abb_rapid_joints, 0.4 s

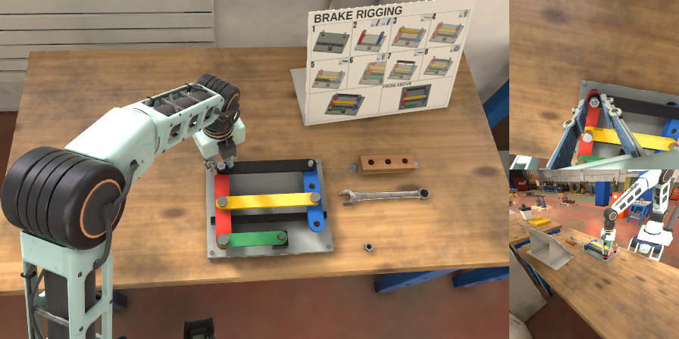R joints 18 37 -19 95 14 51 122, 477 -279 931, 0 -1 -100, 27 -96 1, 31. Torso joints 362. Base. Camera 76 -222 1812, 38 -14 -91, -23 -97 5
MoveAbsJ [18.3,36.7,-18.6,94.7,13.9,50.6,122.2], vmax, fine, tool0;
g_MoveTo 31.1;
Set_torso [362.2];
Set_base [0.0,0.0,0.0];

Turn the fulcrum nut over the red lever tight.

MoveAbsJ [28.0,35.5,-5.4,94.9,4.0,49.3,78.0], vmax, fine, tool0;
Set_base [0.1,0.0,0.0];
